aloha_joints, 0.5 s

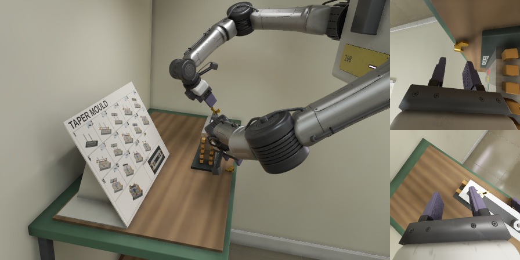R joints 88 44 -122 89 97 -101 10, 438 -372 202, -58 -39 -71, -56 83 0, 55. L joints 53 2 -98 76 93 -52 114, 340 -170 62, -41 -49 -77, 77 -64 0, 38. Torso joints 470. Base. Camera 532 766 542, -5 -92 -38, -100 2 8
[0.932, 0.034, -1.709, 1.320, 1.630, -0.902, 1.983, 0.40, 1.536, 0.774, -2.121, 1.559, 1.695, -1.763, 0.169, 0.58, 0.470, 0.000, 0.000, 0.000]

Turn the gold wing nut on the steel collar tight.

[0.932, 0.036, -1.710, 1.322, 1.629, -0.903, 1.984, 0.40, 1.533, 0.830, -2.127, 1.723, 1.662, -1.753, 0.263, 0.58, 0.470, 0.000, 0.000, 0.000]
